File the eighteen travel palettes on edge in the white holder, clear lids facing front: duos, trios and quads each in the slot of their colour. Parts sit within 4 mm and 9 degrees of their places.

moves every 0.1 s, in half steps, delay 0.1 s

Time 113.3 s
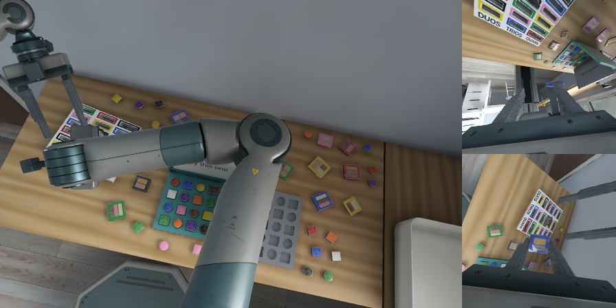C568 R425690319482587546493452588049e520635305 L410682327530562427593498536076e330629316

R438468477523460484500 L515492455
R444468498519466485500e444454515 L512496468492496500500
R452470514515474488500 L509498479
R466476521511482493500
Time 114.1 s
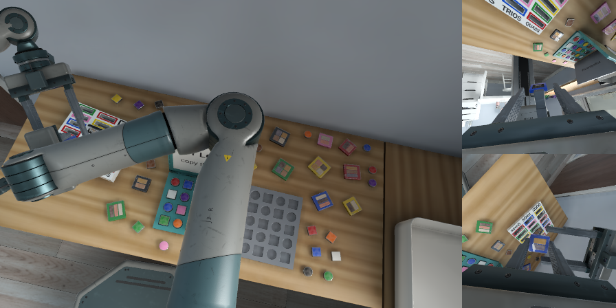C568 R413683320478582552469443576049e509626308 L412681321531557424592500538047e328630316

L502498499
hold
L503498497
L503498497500500500495
hold
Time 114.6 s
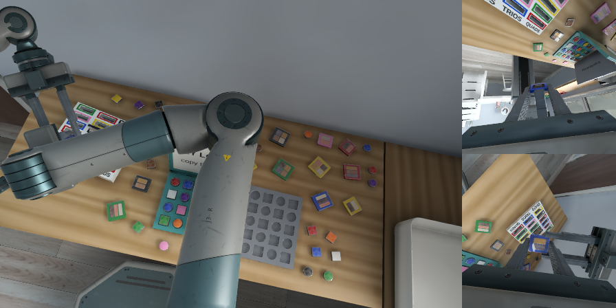C568 R413683320479582553468443576049e508626308 L412681321531557424592500538045e328630316

hold
hold
hold
R499498498500500500511
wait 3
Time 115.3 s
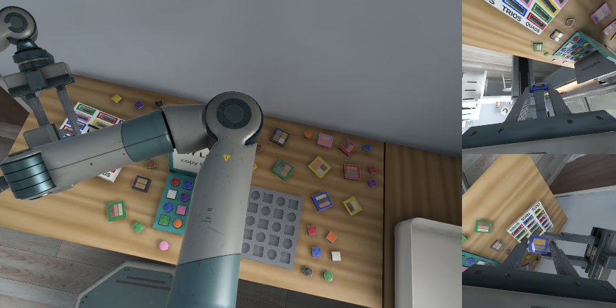C568 R412683320479582552468443576060e508626308 L412681321531557424592500538045e328630316

R504496493501500502518 L500498500
R509492485501502502500 L498498507502500501500
R512486476497508505500 L492498518504502501500
R515482469492516508500 L487500530510504499500
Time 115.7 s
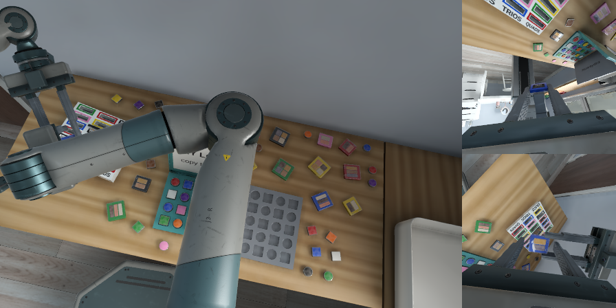C568 R413683319478582553469443576078e508626308 L412681322531557424592500538045e328630316

R517480469487524512500 L482504542516506498500
R515484471483532515500 L476510552522510496500
R517486479480538518500 L473516557528512495500e514484507
R516490483478542518500 L471524557532516496500
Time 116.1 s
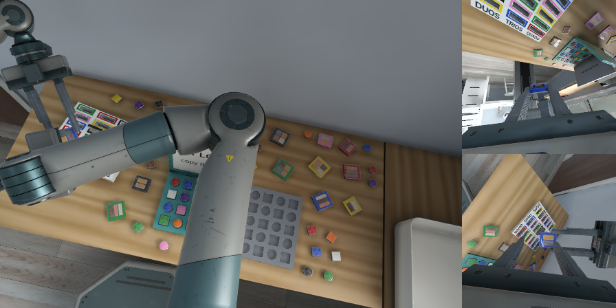C568 R415680315480584550483447583078e509627308 L409682329530563428594496535045e330629316

R517492487478546518500 L471530555536516497500
R517494487478546518500 L470534551538518496500
R520494489479546516500 L470536551538520496500
R520494491479546516500 L469538549539520498500
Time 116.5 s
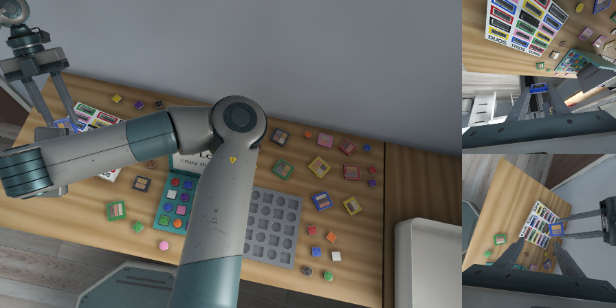C568 R418679313482588543509457590078e510630307 L404687337525575438596488525045e329627316

R521494493479546516500 L471540547537520499500
R521496494479548516500e514510496 L470542545537522499500
R521496494479548514484e518500497 L470542545535522501500
R520496497481548513500e512498497 L470544545535522501500
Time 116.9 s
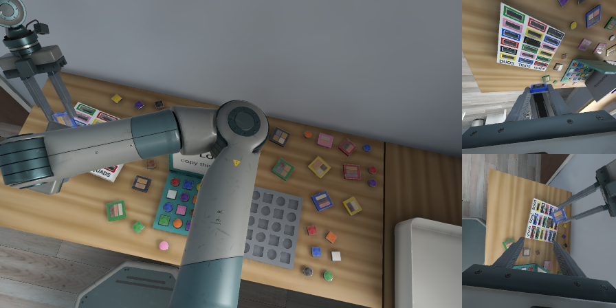C568 R421679313485592537534470589073e512631307 L399693345520585451598483511045e327627315

R520496497480548511500e518486497 L470544545536522503500
R522498496482548511500e520472497 L470546543536524503500
R522498496482548511500e518476497 L472546542536524503500e492502494
R522498496482550511500 L473548540534524504500
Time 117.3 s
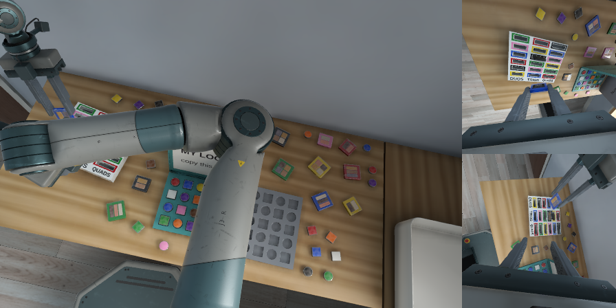C568 R423679312488594531558481579062e514628307 L394701352514593466599484496045e325627314

R520498499482550509500 L473548540534524506500
R522500498481550507500 L474552536533524508500
R521500501483550506500 L478554535533526508500
R521500501483550506500e512500497 L481556530531526508500
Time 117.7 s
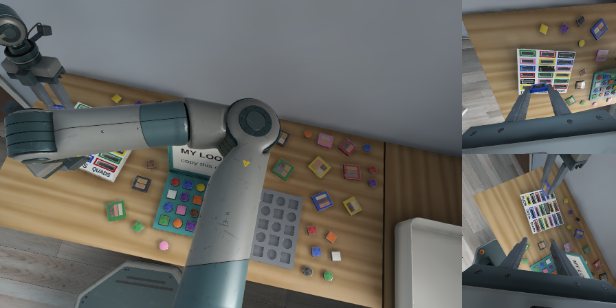C568 R427679312491597524578492562062e515629306 L390709359507598482597489481045e323628313

R521500501483550506500e514480498 L484556525529524509500
R521500501485550504500e514470496 L488554518525520508500
R521500501485550504500 L491544513520514505500e500514500
R520502499484550502500 L495534505514510505500
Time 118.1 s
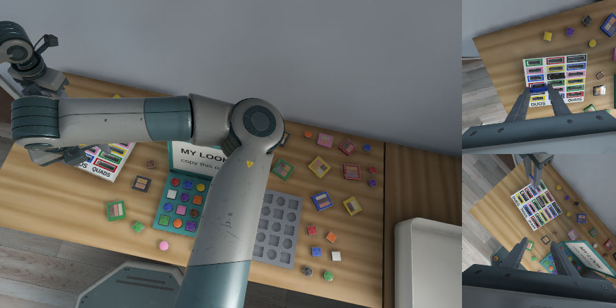C568 R429679313494598517592499540062e517625306 L387718363502600496594497467045e322631312

R521502501484552502500 L499520502
R521504501486552502500 L500512500
R519504501485552500500
R519506501485552500500
